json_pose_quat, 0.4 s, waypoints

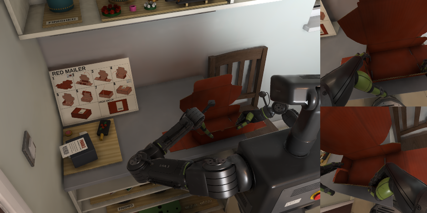R 444 -107 836, -23 86 -47, 89 -1 -46, 0, tips 15 28 123, 20 39 121, 4 48 125, -12 54 120, -27 65 109. L 443 72 851, -17 -47 -87, -93 -21 29, 96, tips 24 5 125, 24 -131 107, 3 -133 108, -13 -131 105, -30 -124 85. Base. Camera -335 487 1794, 72 -19 -66, -29 -96 -3
{"right": {"position": [0.444, -0.107, 0.836], "rotation": [0.479, -0.686, -0.513, -0.193], "gripper": 0.000, "thumb": [0.015, 0.028, 0.123], "index": [0.020, 0.039, 0.121], "middle": [0.004, 0.048, 0.125], "ring": [-0.012, 0.054, 0.120], "little": [-0.027, 0.065, 0.109]}, "left": {"position": [0.443, 0.072, 0.851], "rotation": [0.248, 0.773, -0.579, 0.078], "gripper": 0.096, "thumb": [0.024, 0.005, 0.125], "index": [0.024, -0.131, 0.107], "middle": [0.003, -0.133, 0.108], "ring": [-0.013, -0.131, 0.105], "little": [-0.030, -0.124, 0.085]}, "base": [0.000, 0.000, 0.000]}

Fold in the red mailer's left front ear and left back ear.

{"right": {"position": [0.443, -0.107, 0.831], "rotation": [0.481, -0.688, -0.511, -0.186], "thumb": [0.022, 0.060, 0.110], "index": [0.018, 0.030, 0.115], "middle": [0.005, 0.033, 0.116], "ring": [-0.012, 0.053, 0.120]}, "left": {"position": [0.443, 0.072, 0.842], "rotation": [0.212, 0.771, -0.591, 0.106], "index": [0.023, -0.134, 0.105], "middle": [0.003, -0.129, 0.110], "little": [-0.031, -0.125, 0.083]}}
